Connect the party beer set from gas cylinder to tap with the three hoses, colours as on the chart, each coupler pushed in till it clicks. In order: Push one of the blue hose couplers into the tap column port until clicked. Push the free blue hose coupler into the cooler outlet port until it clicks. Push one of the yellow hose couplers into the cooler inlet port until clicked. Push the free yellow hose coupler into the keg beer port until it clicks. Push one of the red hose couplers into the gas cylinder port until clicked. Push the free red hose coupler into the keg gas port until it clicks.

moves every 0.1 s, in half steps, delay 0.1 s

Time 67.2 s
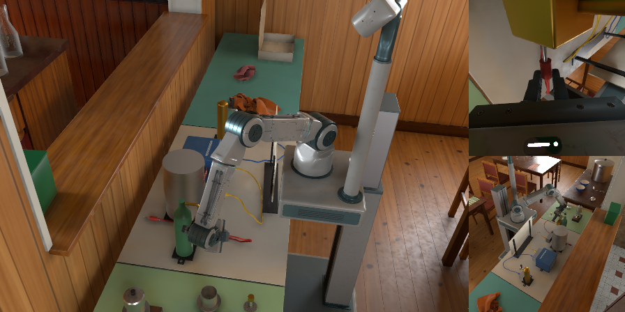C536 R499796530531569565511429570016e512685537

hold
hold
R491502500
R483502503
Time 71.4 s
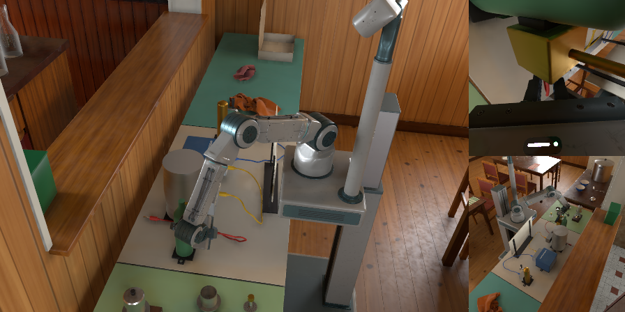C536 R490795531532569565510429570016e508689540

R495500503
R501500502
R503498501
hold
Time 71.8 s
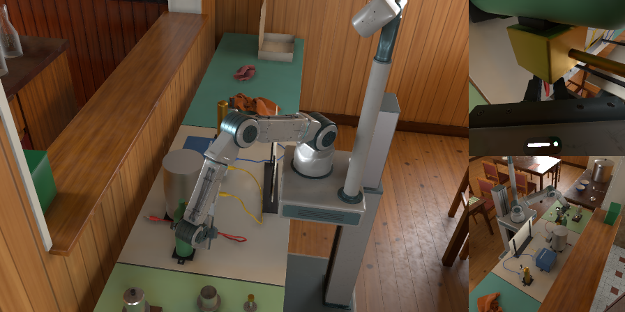C536 R490795531531569565510429570016e508688540

hold
R501500502500500500500
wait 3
R501500502500500500520
hold
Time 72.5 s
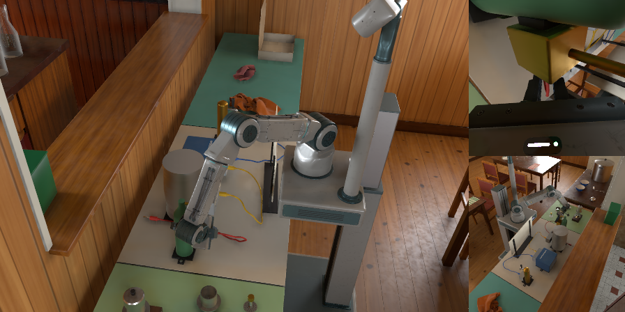C536 R490795531531569565510430570028e509688540

hold
hold
R499494494
R497480479
R497460474499496503500
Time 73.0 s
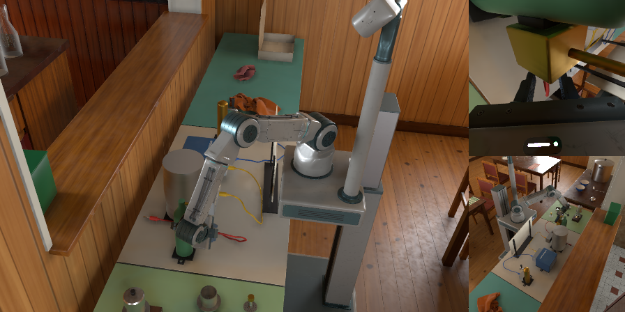C536 R490794530531569565510430570036e509688539

R505440488492484507500
R507428517481472511500
R502426549472462511500
R489432570467458511500
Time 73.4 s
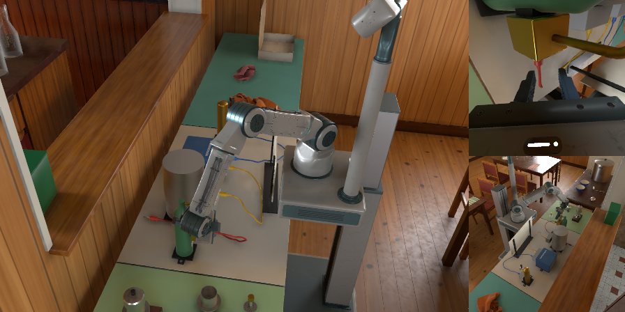C536 R490784529520575563505435576036e514676542

R475440578466462510500
R459450578468468509500
R443464574471476505500
R428478564475486500500
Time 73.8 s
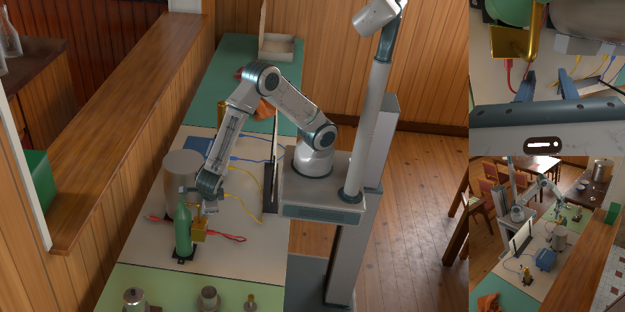C536 R484770546498590543485457589036e525649566

R414490551478496498500
R406502541483502498500
R403514532487506498500e445538540
R403524527492510498500
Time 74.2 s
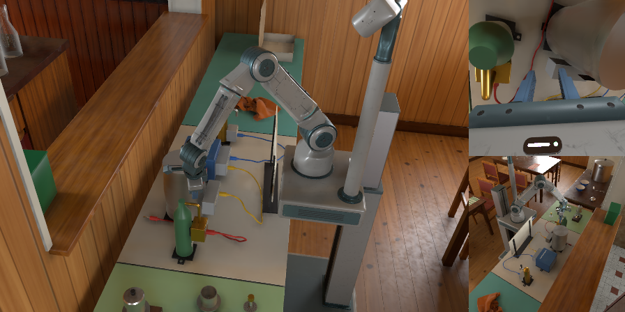C536 R466769556498596529482471594036e518652577

R404534525495514498500
R406542525496516500500
R411550530496518500500
R417556536498520501500
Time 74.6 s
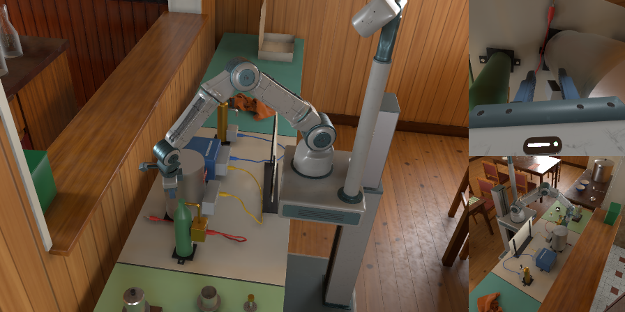C536 R445777562502597525491475596036e505667580

R426564540499522503500
R437570543497522506500
R448574550495522507500
R459572546496518509500
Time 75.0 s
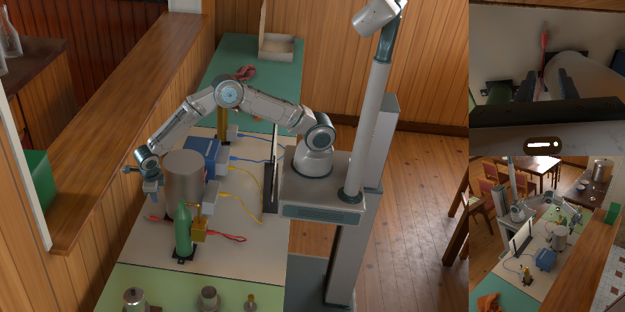C536 R432789569504597523505476597036e497679582

R477562529497512506500
R493544511498506505500
R499520503
hold
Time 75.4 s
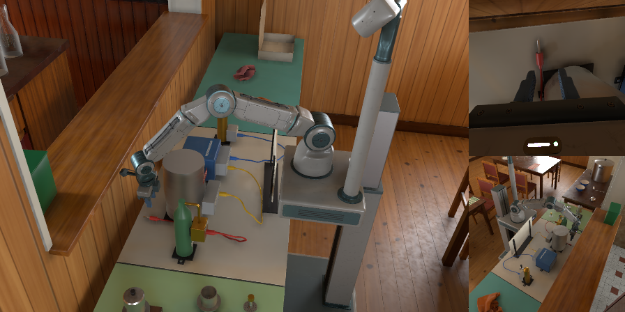C536 R426802576502598521516479597036e492690584

hold
R502516499
R502536499500502500500
R504558500
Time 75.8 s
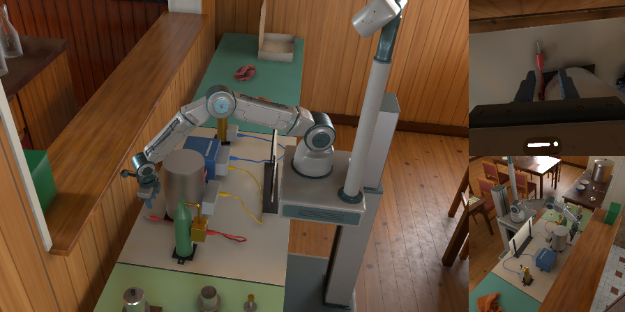C536 R427804576502598521516479597036e491692584

R504570500500504500500
R504566500500504500500e486550499
R503552501500504500500
R503536501
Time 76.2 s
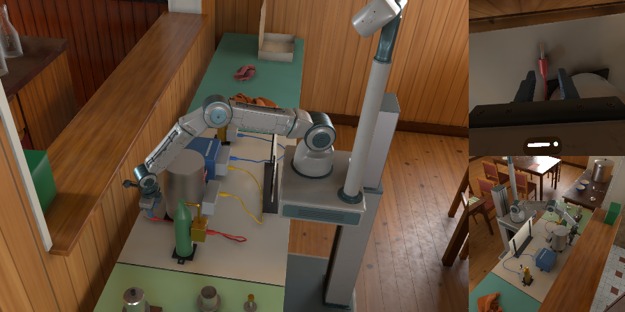C536 R427816575502598521518479596036e489699583

R503526501
R502518499
R501512502
R500506500
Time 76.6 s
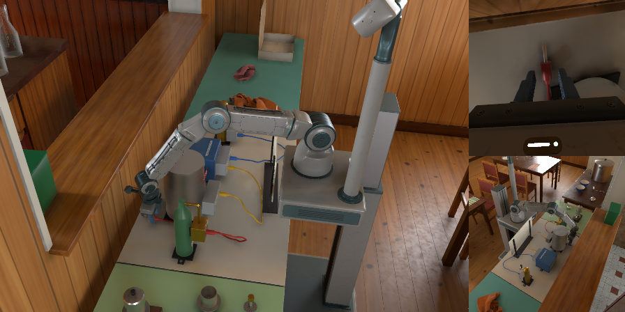C536 R428823575503598521519479596036e488705582

hold
hold
hold
R500498500500500500464
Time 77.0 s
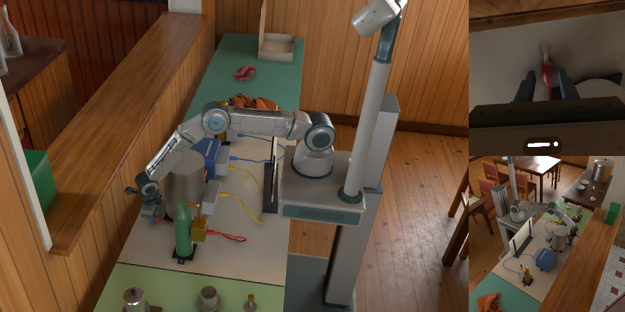C536 R428824575502598521519479596036e488705582

hold
hold
hold
R500488500
R500466500
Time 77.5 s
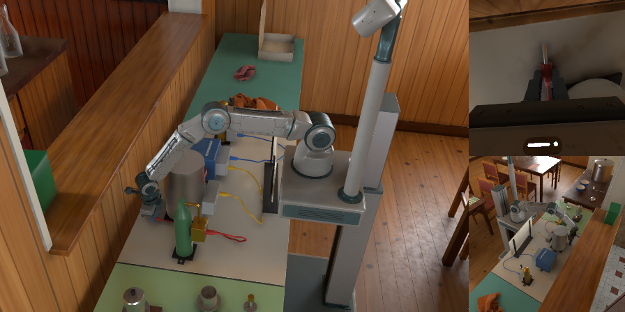C536 R428823575503598521519479596016e488705582

R504440491501502497500
R510422476503504494500
R519410464506506490500
R530404455506508490500
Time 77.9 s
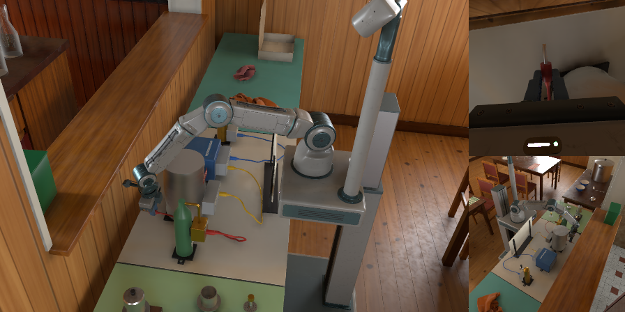C536 R429810572505597522520477595016e490697582

R542404456504508491500
R551406460501508493500
R561414466495508496500e538418506
R571422471490508499500
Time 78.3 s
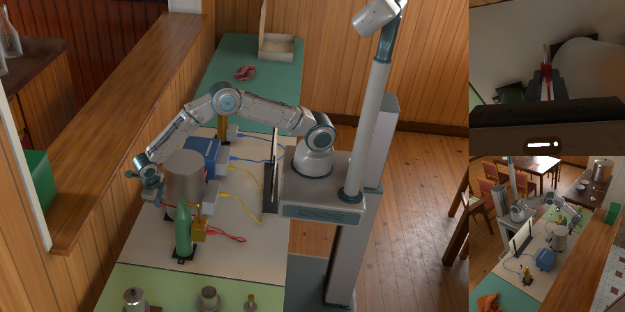C536 R438790563511597524524474594016e496682577

R583436481486506503500
R594450488482504505500
R602470493482500508500
R602490498484498509500
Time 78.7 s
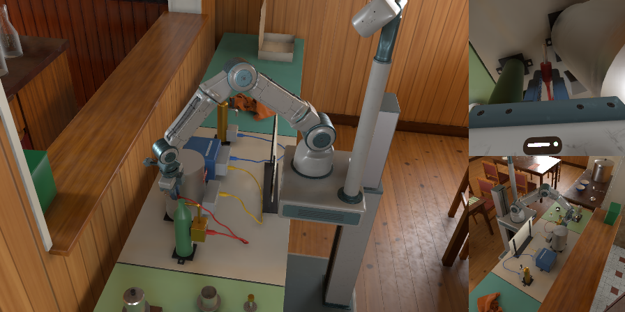C536 R459777559508599511528487595016e511658583

R602512498486496508500
R600532494489494509500
R597550493492492507500
R592562492494490506500
